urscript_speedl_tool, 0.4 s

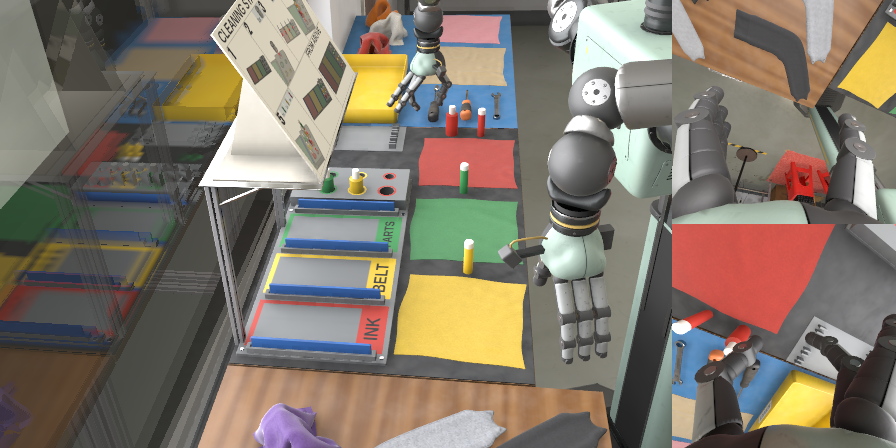R 187 954 1877, 0 100 -8, -92 -3 -38, 49, tips 0 -34 145, 23 103 129, 0 33 146, -23 103 129. L 259 721 779, 0 100 0, -17 0 99, 126, tips 0 76 145, 23 -74 147, 0 -74 147, -23 -74 147. Base. Camera 1097, -4 58 81, 100 7 0

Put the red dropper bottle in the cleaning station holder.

speedl(in_tool([-0.038, -0.073, 0.001, 0.07, -0.13, -0.62]), a=5) # right
rq_move(154) # right
set_thumb([0.000, 0.000, 0.000]) # right
set_index([0.000, 0.000, 0.000]) # right
set_middle([0.000, 0.000, 0.000]) # right
set_ring([0.000, 0.000, 0.000]) # right
speedl(in_tool([0.000, 0.000, 0.000, 0.00, 0.00, 0.00]), a=5) # left
rq_move(0) # left
set_thumb([0.000, 0.000, 0.000]) # left
set_index([0.000, 0.000, 0.000]) # left
set_middle([0.000, 0.000, 0.000]) # left
set_ring([0.000, 0.000, 0.000]) # left
set_base([0.000, 0.000, 0.000])
